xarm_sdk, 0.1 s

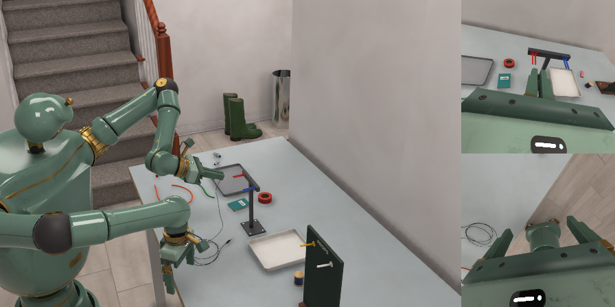R 563 -52 135, 0 0 -100, 0 -100 0, 110. L 522 339 218, 76 52 -39, 57 -82 1, 5. Camera 1071 -931 1040, -33 82 -47, 93 36 -3
right.set_servo_cartesian([563.0, -52.4, 135.0, 180.0, 0.1, 0.0])
right.set_gripper_position(850)
left.set_servo_cartesian([522.4, 338.6, 218.1, 178.3, -66.9, 36.4])
left.set_gripper_position(37)

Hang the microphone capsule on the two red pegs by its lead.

right.set_servo_cartesian([562.9, -52.2, 135.2, 180.0, 0.0, 0.0])
left.set_servo_cartesian([533.8, 355.7, 223.8, 179.2, -70.5, 42.1])
